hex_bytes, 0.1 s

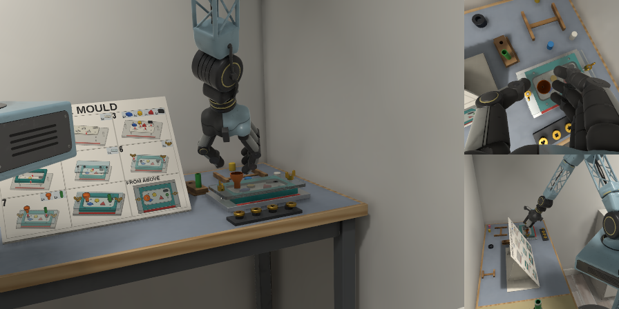R -13 288 1295, 7 84 54, 100 -5 -5, 42, tips 0 -34 176, 30 31 178, 0 31 178, -30 31 178. Camera 1198, -1 21 98, 100 5 0

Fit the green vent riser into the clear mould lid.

85A7AD81988E7BF6F9C7A800800800800800800800800800800800800
